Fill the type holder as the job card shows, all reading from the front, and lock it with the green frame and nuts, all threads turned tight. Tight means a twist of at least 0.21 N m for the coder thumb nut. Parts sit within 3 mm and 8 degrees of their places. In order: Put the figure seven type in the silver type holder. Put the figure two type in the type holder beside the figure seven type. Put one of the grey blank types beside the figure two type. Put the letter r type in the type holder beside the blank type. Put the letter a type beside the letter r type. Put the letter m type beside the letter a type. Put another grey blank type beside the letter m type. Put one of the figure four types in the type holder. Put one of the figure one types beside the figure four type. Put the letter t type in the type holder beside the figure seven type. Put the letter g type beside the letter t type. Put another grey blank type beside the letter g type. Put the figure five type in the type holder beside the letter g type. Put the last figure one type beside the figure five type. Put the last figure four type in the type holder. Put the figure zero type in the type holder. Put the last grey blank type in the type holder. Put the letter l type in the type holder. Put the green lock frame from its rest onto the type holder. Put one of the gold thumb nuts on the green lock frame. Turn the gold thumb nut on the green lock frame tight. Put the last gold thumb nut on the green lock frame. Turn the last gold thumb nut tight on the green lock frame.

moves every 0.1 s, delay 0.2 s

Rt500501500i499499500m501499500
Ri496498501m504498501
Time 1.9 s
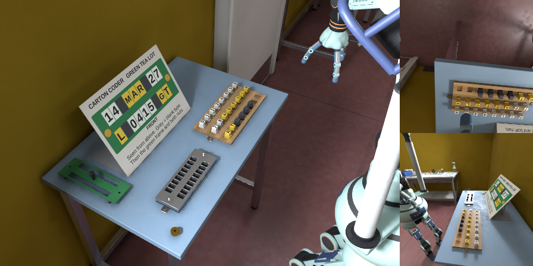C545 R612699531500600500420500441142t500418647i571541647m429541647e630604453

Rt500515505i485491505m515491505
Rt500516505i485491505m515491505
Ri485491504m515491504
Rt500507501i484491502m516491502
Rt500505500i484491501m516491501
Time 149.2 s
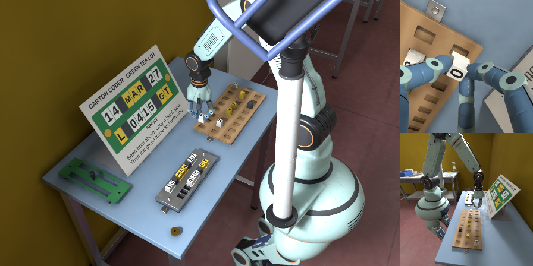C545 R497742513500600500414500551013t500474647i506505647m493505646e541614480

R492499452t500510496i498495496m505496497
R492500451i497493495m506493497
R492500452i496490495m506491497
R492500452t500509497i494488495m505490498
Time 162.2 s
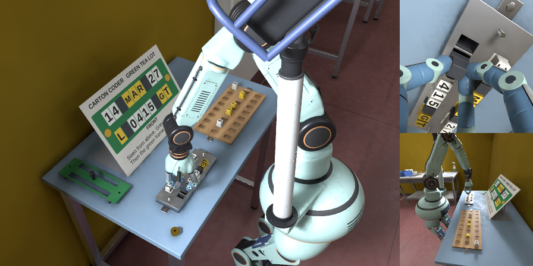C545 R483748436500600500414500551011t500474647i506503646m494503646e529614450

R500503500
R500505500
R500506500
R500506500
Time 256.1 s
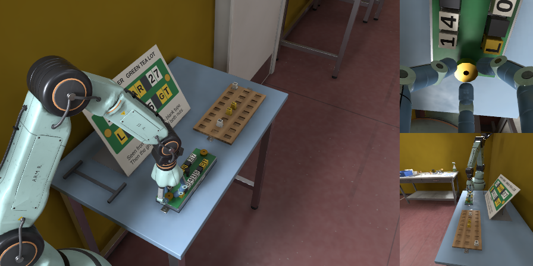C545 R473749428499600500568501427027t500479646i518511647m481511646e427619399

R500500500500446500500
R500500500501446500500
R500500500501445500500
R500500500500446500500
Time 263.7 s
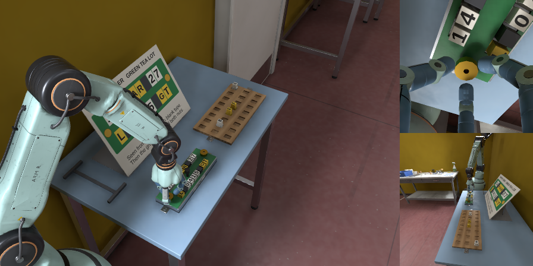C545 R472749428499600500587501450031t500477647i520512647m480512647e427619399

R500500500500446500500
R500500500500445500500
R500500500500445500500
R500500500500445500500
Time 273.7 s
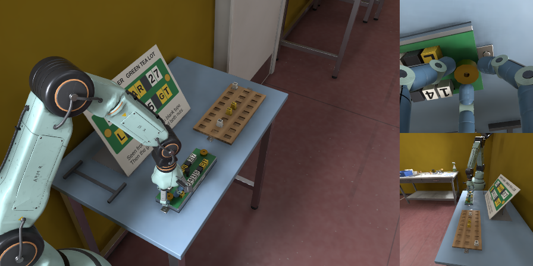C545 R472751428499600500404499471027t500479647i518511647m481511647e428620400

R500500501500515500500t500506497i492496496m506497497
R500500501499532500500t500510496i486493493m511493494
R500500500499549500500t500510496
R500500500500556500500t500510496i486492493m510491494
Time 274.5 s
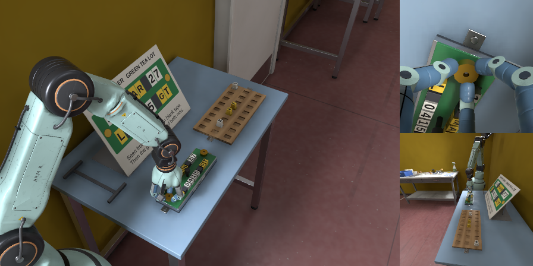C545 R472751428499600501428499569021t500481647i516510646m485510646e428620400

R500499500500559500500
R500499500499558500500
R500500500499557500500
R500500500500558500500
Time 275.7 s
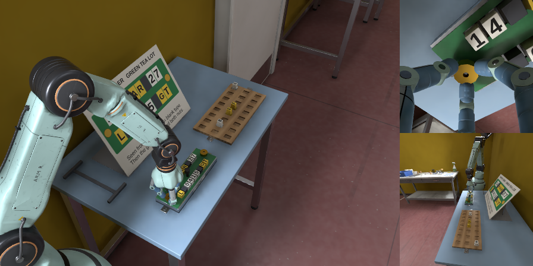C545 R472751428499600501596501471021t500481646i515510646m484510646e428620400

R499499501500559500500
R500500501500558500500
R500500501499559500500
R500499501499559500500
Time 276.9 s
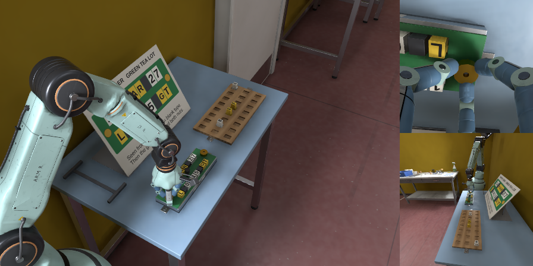C545 R472751428499600500421499439021t500482647i516510647m484509646e428620400

R500499501500497500500t500503499i497498499m502498499
R501499501500491500500t500499500i501501500m499501500
R501498501500473500500t500497500i502501500m498502500
R500496500501455500500t500496500i503501500m497502500
R499496500501446500500
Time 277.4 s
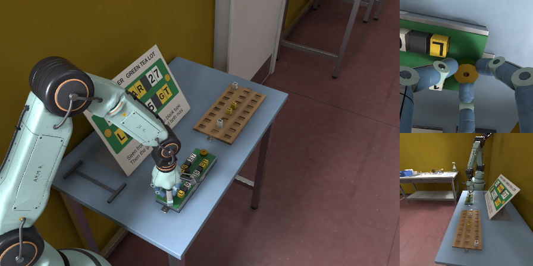C545 R472751428499600500425499434024t500481647i516511647m483510647e428620400

R500498500500445500500i502501500m499500500
R500499500500444500500
R500500500501445500500i501500500
R500500499501446500500m499500500
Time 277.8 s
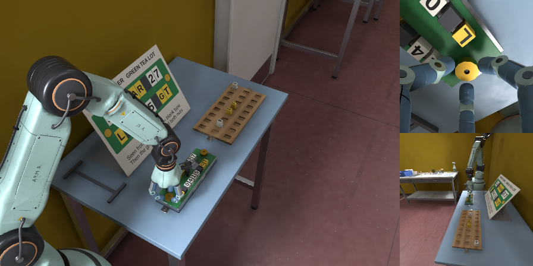C545 R472749428499600500491500400030t500477647i519512647m480512647e427619400

R500500499500445500500
R500500500500445500500
R500500501500444500500
R500500500501445500500
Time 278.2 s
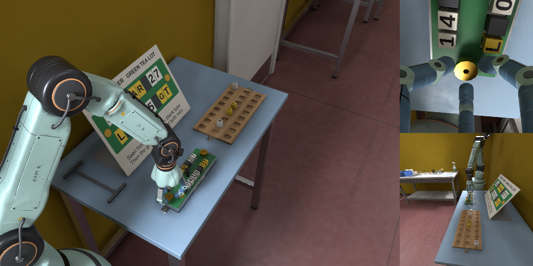C545 R472749428499600500567501426031t500477647i520512647m480511647e427619399

R500500500501446501500
R500500500500445500500
R500500500500445500500
R500500500500445500500
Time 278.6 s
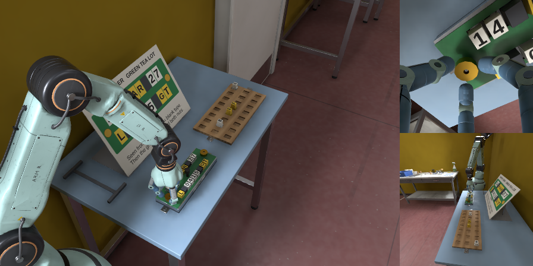C545 R472749428499600501600501501031t500477647i520512647m479512647e428619399

R500500500501446500500
R500500500501444500500
R500500500500446500500
R500500500500446500500
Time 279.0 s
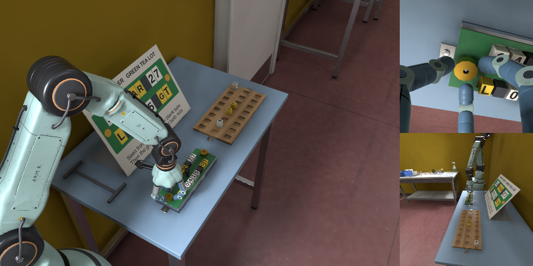C545 R472749428499600501566500575031t500477647i520512647m479512647e428619399

R500500500500444500500
R500500500501445500500
R500500500501446500500
R500500500500446500500
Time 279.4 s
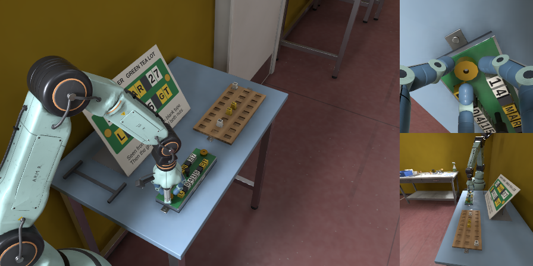C545 R472749428499600500488500599031t500477647i520512647m479512647e428619399

R500500500500445500500
R500502500501446500500
R500503500501446500500
R500503500501446499500
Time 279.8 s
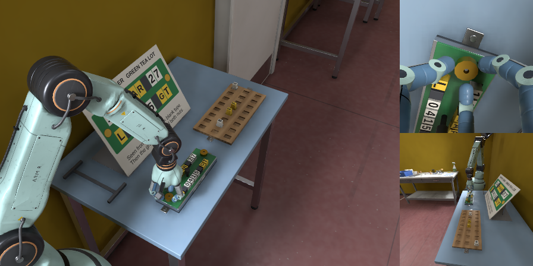C545 R472749428499600500418499557031t500477647i520512647m479512647e428619399

R500503500501449499500
R500502500500468500500
hold
R500500500500499500500
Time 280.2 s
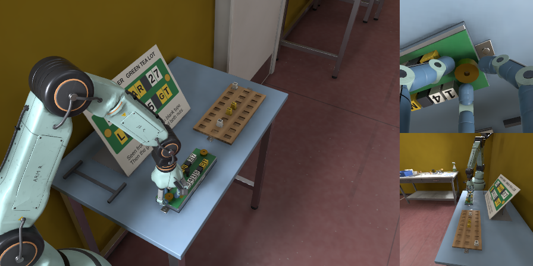C545 R472751428499600501402499480031t500477647i520512647m479512647e428619400

Rt500499500
Rt500505500i495496499m505498500
R500500500500502500500
R500500500500504500500t500505500i495497500m505497500
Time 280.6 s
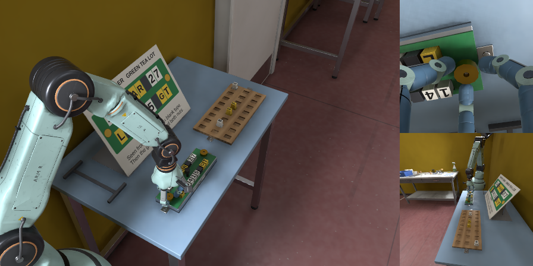C545 R472751428499600500404499471031t500477647i520512647m480511647e428620400

R500500500500508500500t500500499i499500500m505497500
R500500500500515500500t500508497i491495496m508495496
R500500500500529500500t500515493i482490490m516490490
R500500500499544500500t500518492i479489487m519488487
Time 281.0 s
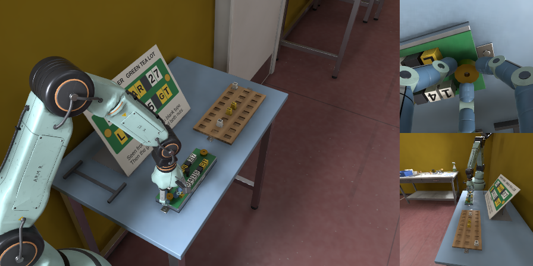C545 R472751428499600500402499480024t500480647i518510647m483510648e428620400

R500500500499549500500t500515493i481491489m516489490
R500500501500551500500t500516492i479491488m518487488
R500499501500551500500t500517491i477490487m520486487
R500499500499551500500t500518491i476490486m520485486
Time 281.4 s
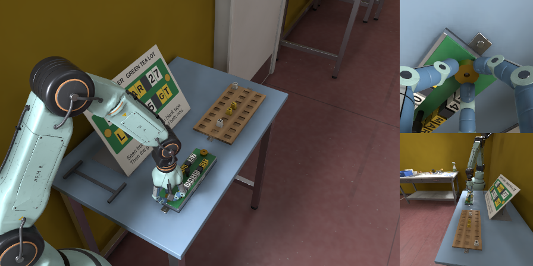C545 R472751428499600500410499544021t500482646i517508646m485510646e428620400

R500499501499550500500
R500499501500550500500
R500499501500551500500
R500499501500551500500
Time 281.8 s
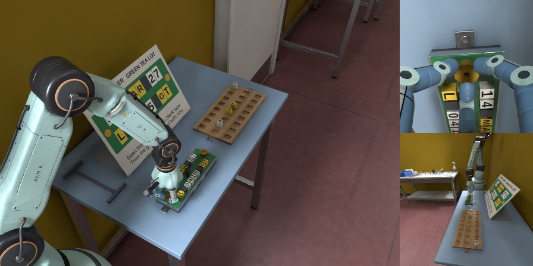C545 R472751428499600500466500594021t500482646i517508646m485510646e428620400

R500499501500551500500
R500499500500550500500
R500499500500543500500i476491486
R500499501500538500500
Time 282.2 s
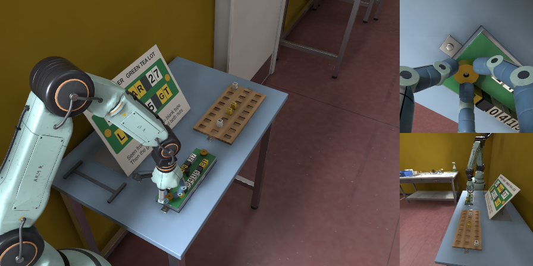C545 R472751428499600500542500591020t500482646i516508646m484510646e428620400

R501499501500535500500
R501499500500535500500
R500499500500535500500
R500499500500534500500
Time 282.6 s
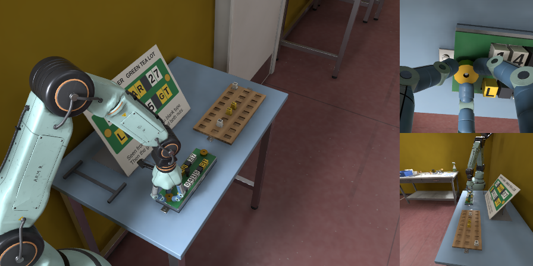C545 R472751428499600500585501552021t500482646i516508646m484509646e428620400

R501499500500534500500
R500499500500535500500
R500499500499535500500
R500499500499534500500
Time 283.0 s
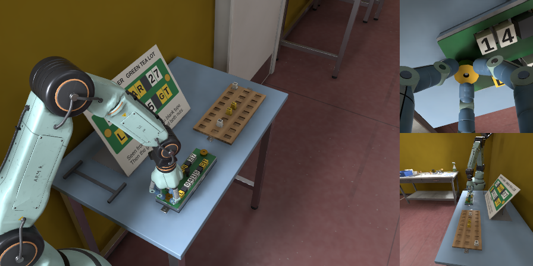C545 R472751428499600501600501502020t500482646i516508646m484510646e428620400

R500499500500535500500i475493486m520483486
R500499500500535500500
R500499500500535500500i474496486m518480486
R500499500500533500500
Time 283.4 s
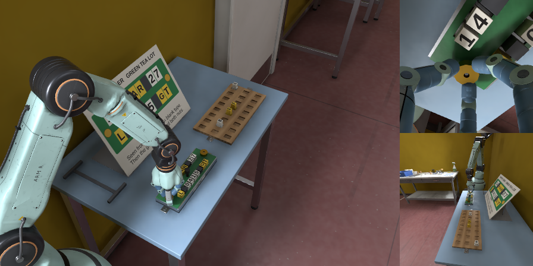C545 R472751428499600500587501451020t500483646i517506646m486512646e428620400

R500499499500525500500i472498486m517478486
R500499499500516500500
R500499500500513500500i471501485m516475485
R500500500500495500500
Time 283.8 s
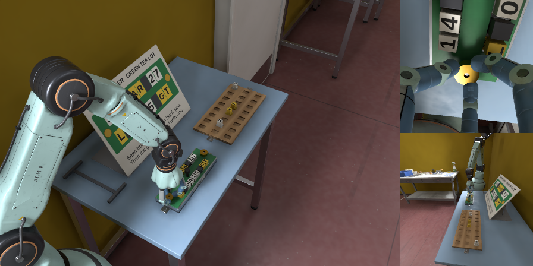C545 R472751428499600501560501420020t500483646i518504646m487514646e428620400

Rt501517491i471502485m515474485
Rt501517491i471503486m515474485
hold
hold
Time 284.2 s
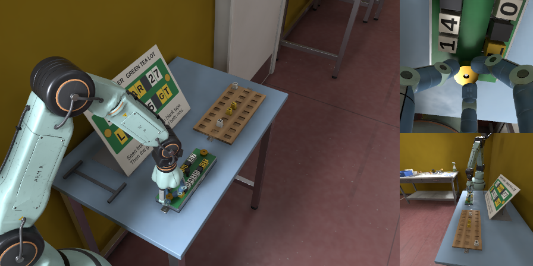C545 R473751428499600501562501422020t500483646i516505646m485513646e429620400

R499499499t500508496i485500494m510487493
R499497499t500500501i500499500m501500500
R499487499t500498500i502501500m498501500
R500474499t500496500i503503500m496501500
R500460500t500490500i508507500m490504500
R500454500t500480500i517512500m482507500
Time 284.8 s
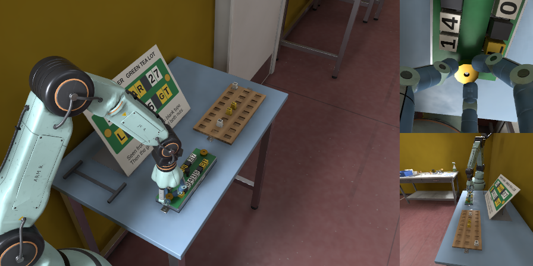C545 R472749428499600500562501421022t500482647i518505646m485514647e427619399

R500457500i515511500
R500467500t500488500i510508501
R501482501i504505501m495501500
hold
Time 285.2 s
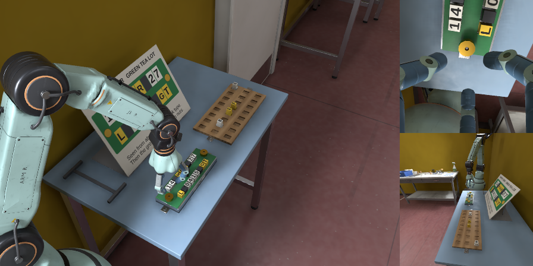C545 R472731428499600501562501421054t500465647i530515646m471519647e418611392

hold
R500500500
hold
hold
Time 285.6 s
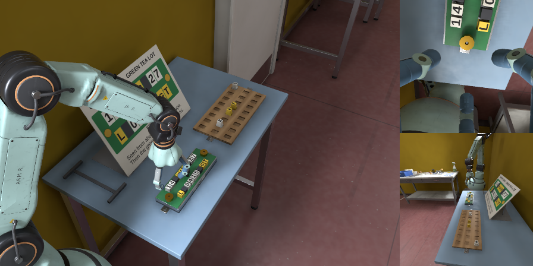C545 R472726428499600501561501421063t500460647i534520647m466520647e417610390

hold
hold
hold
hold
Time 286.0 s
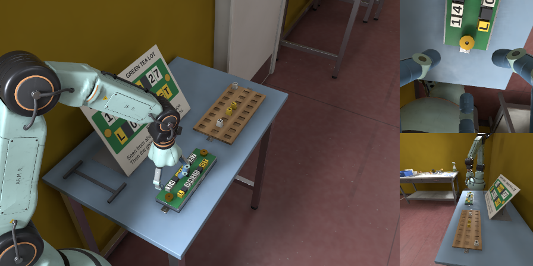C545 R472726428499600501561501421063t500460647i534520647m466520647e417610390

hold
hold
hold
hold
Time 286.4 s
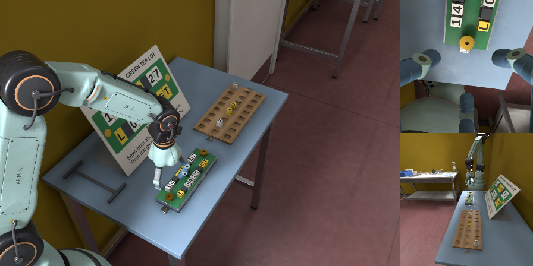C545 R472726428499600501561501421063t500460647i534520647m466520647e417610390

done
